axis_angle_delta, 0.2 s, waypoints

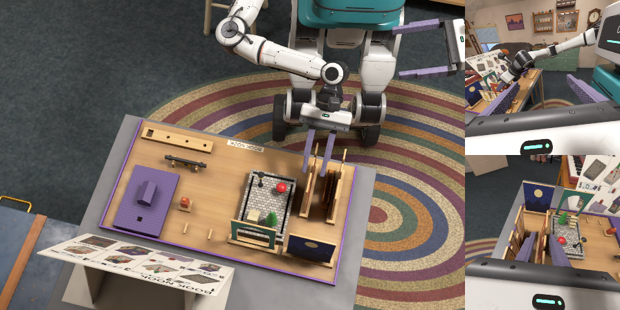R 640 -125 136, 73 -14 -67, -19 -98 0, 37. L 364 82 296, 6 -98 -21, -99 -8 7, 128. Base. Camera 1368 -264 1550, -47 -5 -88, -7 100 -2

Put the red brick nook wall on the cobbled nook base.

right position: 0.0 0.0 0.0; rotation: 0.17 0.08 0.98 0.7; gripper: 0.4
left position: 0.0 0.0 0.0
